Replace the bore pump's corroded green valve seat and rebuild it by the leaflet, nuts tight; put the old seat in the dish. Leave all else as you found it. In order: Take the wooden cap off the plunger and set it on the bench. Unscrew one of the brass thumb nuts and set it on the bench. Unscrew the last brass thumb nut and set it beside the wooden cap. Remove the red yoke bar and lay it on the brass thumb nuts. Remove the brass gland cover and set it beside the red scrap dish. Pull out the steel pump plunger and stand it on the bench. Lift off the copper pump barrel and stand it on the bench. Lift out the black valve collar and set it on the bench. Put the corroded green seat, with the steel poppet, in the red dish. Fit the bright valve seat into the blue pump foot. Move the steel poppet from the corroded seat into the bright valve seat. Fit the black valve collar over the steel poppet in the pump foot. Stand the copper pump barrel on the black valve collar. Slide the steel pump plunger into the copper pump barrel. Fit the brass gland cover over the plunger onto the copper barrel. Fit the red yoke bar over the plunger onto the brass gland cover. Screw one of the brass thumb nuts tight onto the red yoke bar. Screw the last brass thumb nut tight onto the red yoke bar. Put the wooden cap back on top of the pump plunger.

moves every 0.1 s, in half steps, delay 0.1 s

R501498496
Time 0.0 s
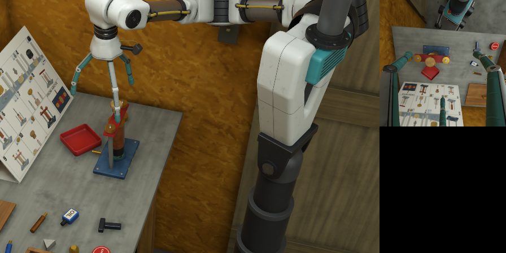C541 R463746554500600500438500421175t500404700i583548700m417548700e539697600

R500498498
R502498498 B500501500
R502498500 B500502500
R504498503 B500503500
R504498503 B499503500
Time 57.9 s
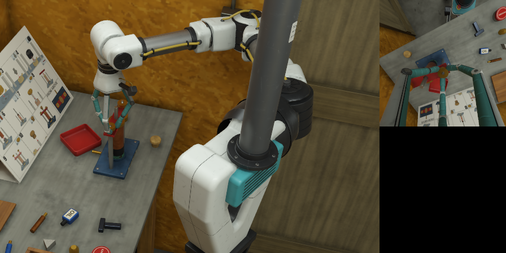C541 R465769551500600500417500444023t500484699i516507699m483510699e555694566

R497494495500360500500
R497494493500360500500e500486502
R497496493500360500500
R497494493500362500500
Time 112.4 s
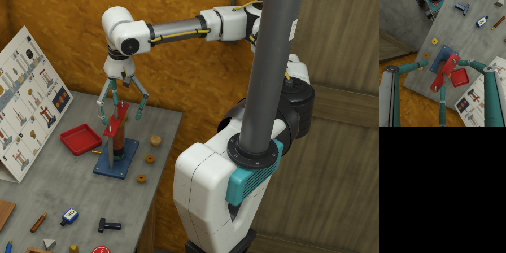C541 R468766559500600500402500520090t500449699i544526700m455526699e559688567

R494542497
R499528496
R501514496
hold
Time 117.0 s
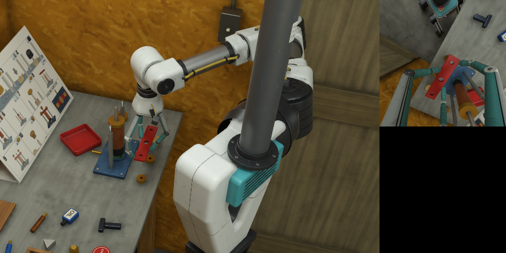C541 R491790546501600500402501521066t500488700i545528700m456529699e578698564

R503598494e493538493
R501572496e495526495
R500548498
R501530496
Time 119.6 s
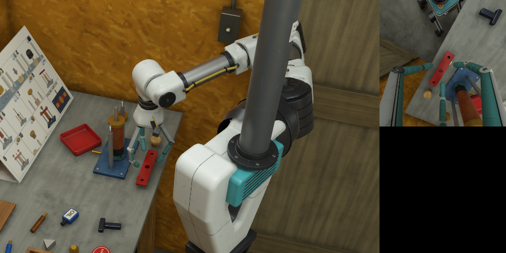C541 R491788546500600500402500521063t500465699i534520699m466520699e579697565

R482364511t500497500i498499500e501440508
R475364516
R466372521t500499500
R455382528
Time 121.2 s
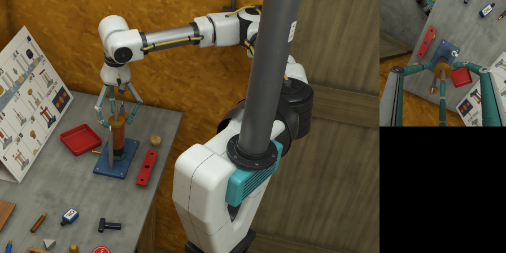C541 R467775565500600500402500521062t500463699i532519699m468519699e559691566

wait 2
R501498496
hold
Rt500505500i496498500m504498500
hold
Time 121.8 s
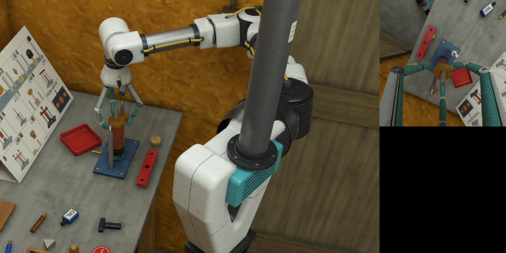C541 R467775565500600500402500521057t500466699i530518699m470518699e559691566

Rt500505500i496498500m504498500
Rt500505500i496497500m504498500
Rt500505500i496497500m504498500
Rt500505500i496498500m504497500
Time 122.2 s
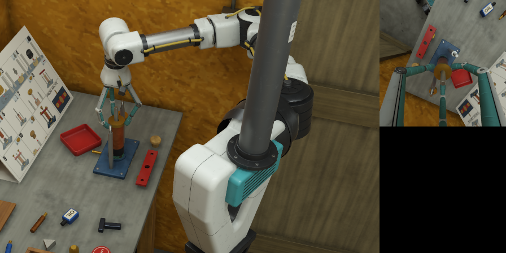C541 R467775565500600500402500521047t500471700i526515699m474515700e559692566

Rt500499500i500500501m500499500
Rt500506498i492496498m507495498
Rt500513496i484491495m516491495
Rt500518495i479487493m522488493
hold
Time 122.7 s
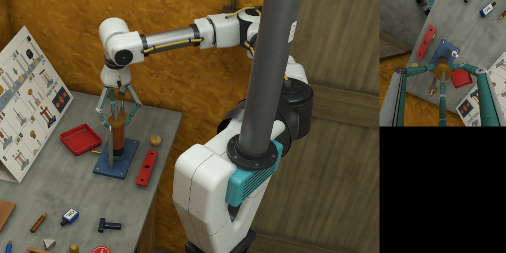C541 R467775565500600500402500521044t500473699i524514699m475515699e559692566

hold
R500482498
R500466498
R500446498
R501432496
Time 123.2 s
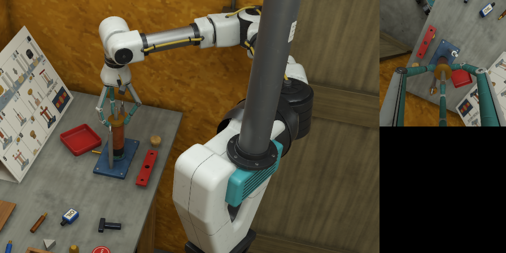C541 R467773565500600500402500521043t500473699i525514699m475515699e559690567

R501424496
R501422496
R497422495
R491426495
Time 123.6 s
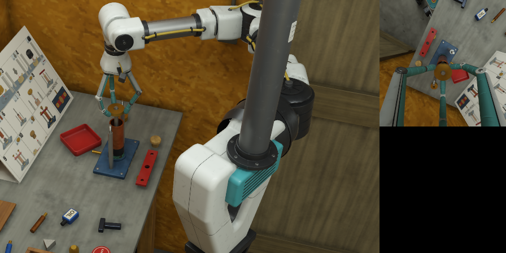C541 R467760565500600500402500521043t500473699i525514699m475515699e560686567

R469438491e468470499
R441454489
R407472484
R381484482t500515496i479489493
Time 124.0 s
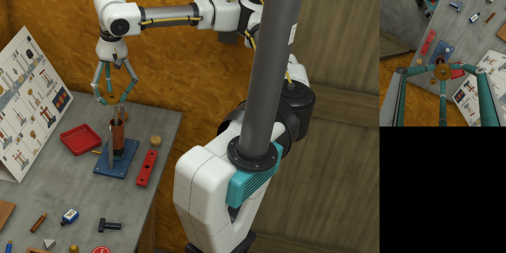C541 R462752564500600500402500521043t500473699i525514699m475515699e551682566

R370500480
R370514478
R380542480
R394570482
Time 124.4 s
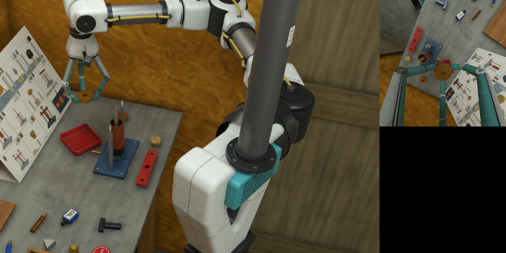C541 R438754562501600499402501521043t500473698i524515699m475515699e530683561

R411598484i480487493e414546456
R429616489e430556457
R447628490e443558461
R461636492
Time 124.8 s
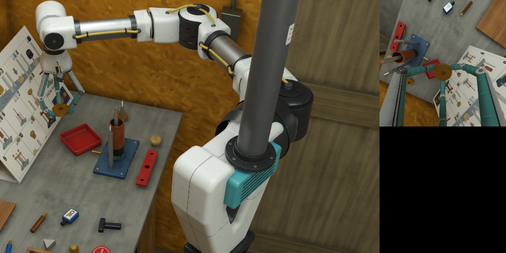C541 R426769560501600499402501521043t500473698i524515699m475515699e516691554

R475640494
R483640495
R492632497
R497620495
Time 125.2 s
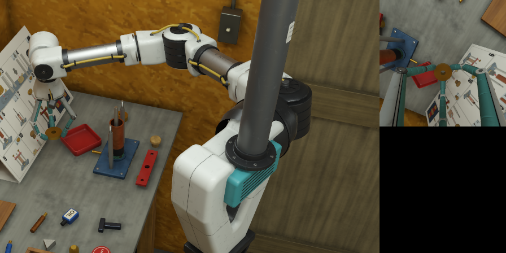C541 R421792560501600499402501521043t500473698i524515699m475515699e511703548

R501594496t500515497i481486493e482548471
R501568496e486534476
R500542498e491522482
R503526496e494514489
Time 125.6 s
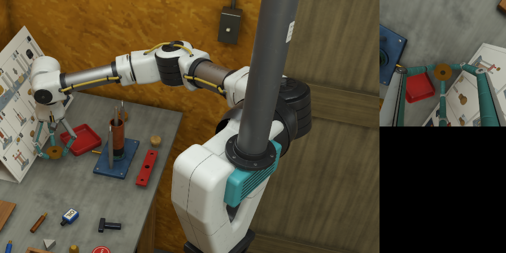C541 R421808559500600499402500521043t500473699i524514699m476515699e508710544

hold
hold
R501498496
hold
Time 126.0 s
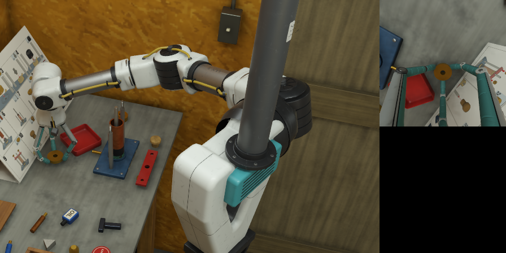C541 R421811560500600500402500521043t500472699i524514699m476515699e508710544

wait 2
Rt500508498i490494497m510494497
Rt500499500i500500501m500500501
Ri501500500m499500500
Rt500499500i501500500m499501500
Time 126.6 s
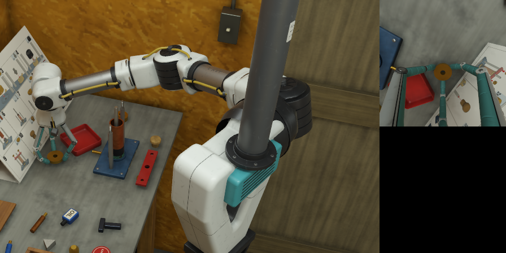C541 R421811560500600500402500521048t500470699i526515699m473515699e508710544

Rt500498500i501501499m499501499
Rt500498500i502501500m498501500
Rt500493500i505503500m495503500
Ri505503500
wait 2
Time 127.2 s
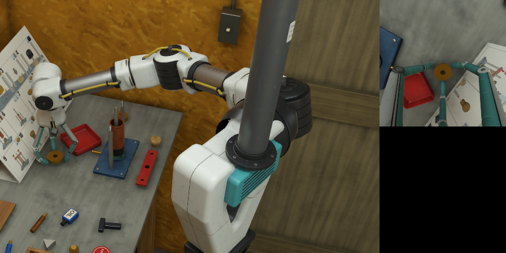C541 R421811560500600500402500521060t500463699i531518699m469518699e508710544

Rm499500500
hold
R500492498
R500486498
R500480498
R503476496
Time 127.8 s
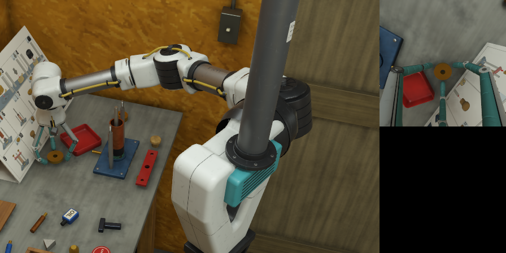C541 R421809560500600500402500521061t500463699i532518699m468518699e508710544

R501478496
hold
R500492498
hold
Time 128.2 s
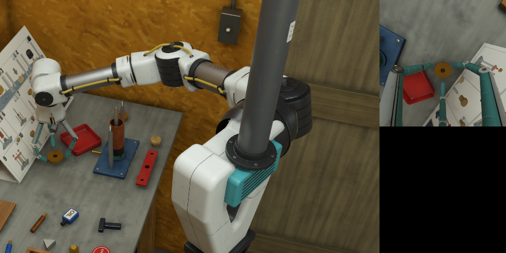C541 R421807559500600500402500521061t500463699i532518699m468518699e509709545

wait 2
R502486498t500502500i498499500m502499500
R500472498t500508500i493496500m507496500
R501448496t500511500i490495500m510494500
R503426496t500511500i490495500m510494500
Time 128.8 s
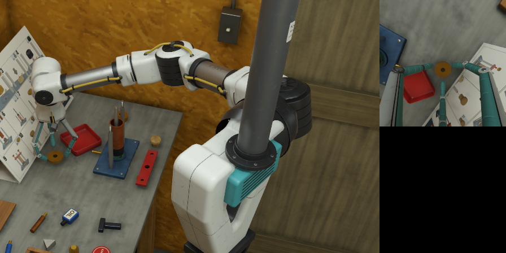C541 R421804560500600500402500521046t500471699i526515699m474515699e510707546

R507402497t500501500i498499500m502499500
R512382498t500506499i492495498m508495498e521440532
R520370499t500504500i497498500m503498500
R530364501i497498501
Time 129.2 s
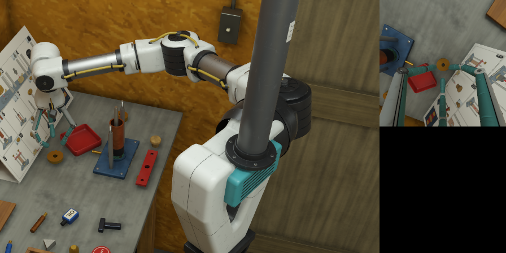C541 R422786560499600500402499521028t500479699i517510698m483510698e514699551

R542366502t500501500i498499500m502499500
R554372504t500509497i488493496m512493496
R570384505t500502499i497498499m503499499e567442541
R586398507t500498502i504502502m496503502
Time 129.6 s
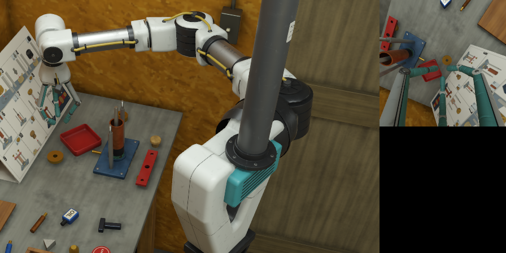C541 R429768561499600500402499521014t500484697i511506697m489506697e523689558

R602424509
R616450512t500498501
R625474513
R627490513
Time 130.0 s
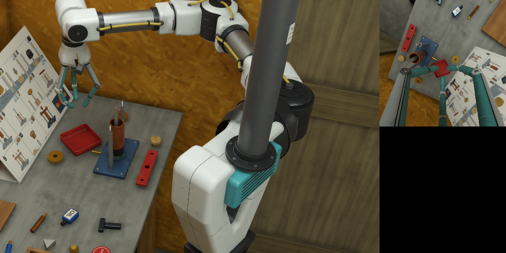C541 R445756562499600501402499521027t500480700i517510700m483510700e541684564

R618504512
R598516509
R566538504
R536558500e536520501
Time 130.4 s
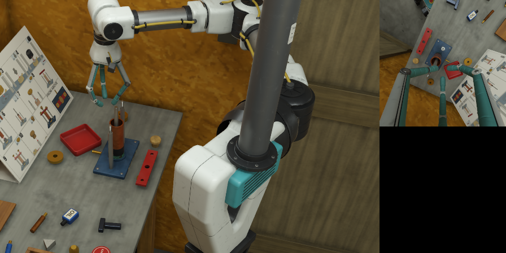C541 R464757565499600500402499521027t500480699i517510700m483510700e557685567

R514572498e516526498
R505572497e502524498
R501560496
R501542496
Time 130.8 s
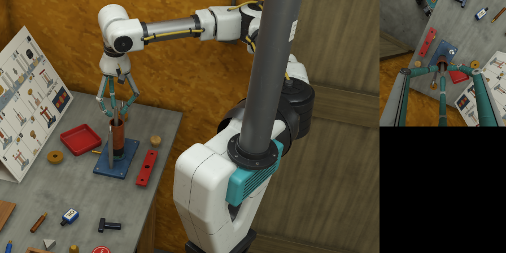C541 R467769565500600500402500521027t500480699i517510700m483510700e559689567

R500524498
hold
hold
hold
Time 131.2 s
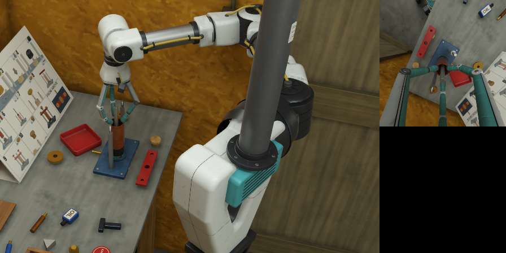C541 R467773565500600500402500521027t500480699i517510700m483510700e558691567

hold
Rt500505500i495498500m504497500
hold
Rt500505500i495497500m505497500
Rt500505500i495497500m505497500
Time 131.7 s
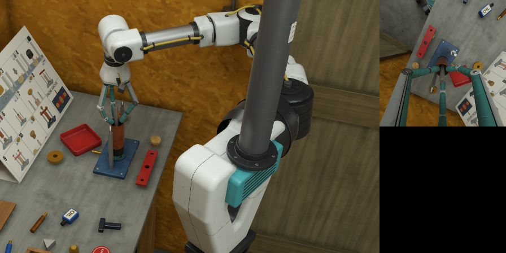C541 R467773565500600500402500521017t500485699i512508700m487508700e558691567

Rt500505500i496497500m505498500
Rt500505500i495497500m505497500
Rt500500499i499499500m505497500
Rt500506498i492495497m507495497
Rt500512495i485491493m514492493
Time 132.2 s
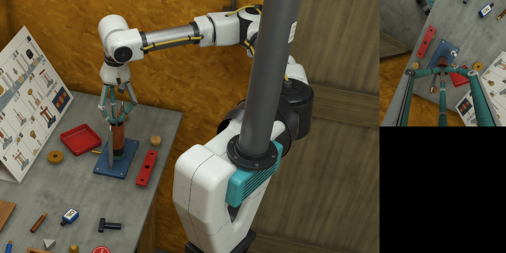C541 R467773565500600500402500521009t500488699i509505700m491505700e559691567

Rt500518493i478488489m520489489
hold
R501496496t500515495
Rt500515495
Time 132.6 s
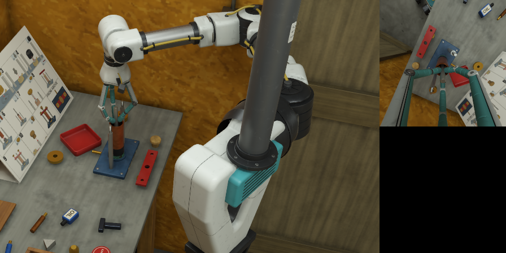C541 R467773565500600500402500521006t500490698i508505699m492505699e559691567

hold
hold
R500482498
R500466498
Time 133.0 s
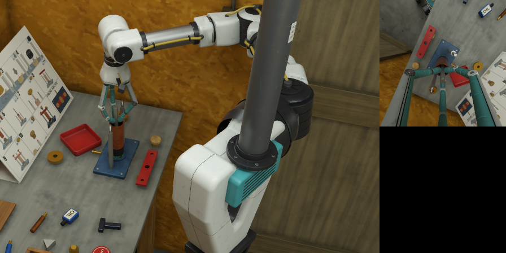C541 R467773565500600500402500521006t500490699i508505699m492505699e559691567

R501446496
R501434496
R501426496
R501424496
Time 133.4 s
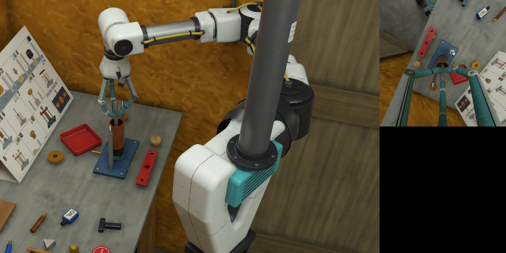C541 R467765565500600500402500521006t500490699i508505699m492505699e559687567

R501424496
R501424496
R497426495
R489430492e488466500
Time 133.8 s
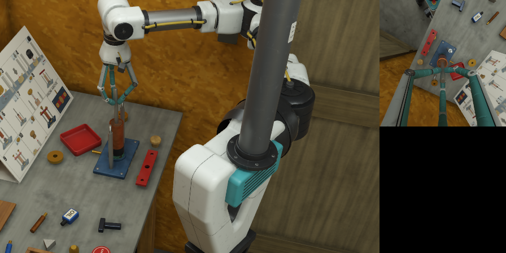C541 R467753565500600500402500521006t500490699i508505699m492505699e559683567

R467442481
R442458469i480487490m519488491
R421478460
R412496456
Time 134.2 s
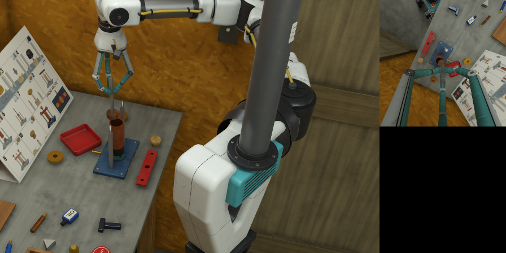C541 R459745561500600500402500521006t500490699i508505699m492505699e551679566

R415526459
R425554462
R438588468
R449612474e454550485
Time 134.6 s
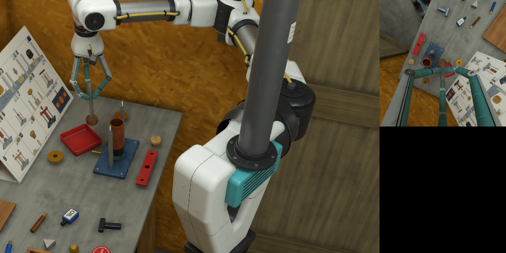C541 R447750556500600500402500521006t500490699i508505699m492505699e537682564

R463628478
R474632484
R484628487
R491618493
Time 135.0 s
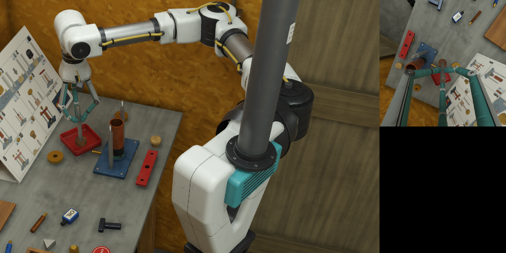C541 R441771553501600500402501521006t500490699i508505699m492505699e532692561

R495592495
R497566495
R499540496
R501524496
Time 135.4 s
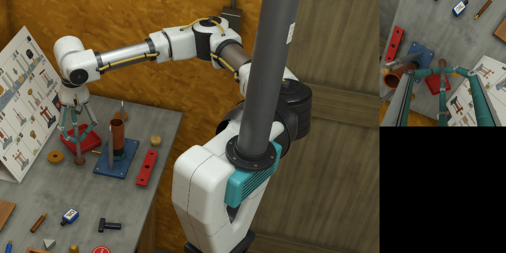C541 R440786553500600500402500521006t500490699i508505699m492505699e530699560

R501510496
R501504496
hold
Rt500515495i480486490m520489491
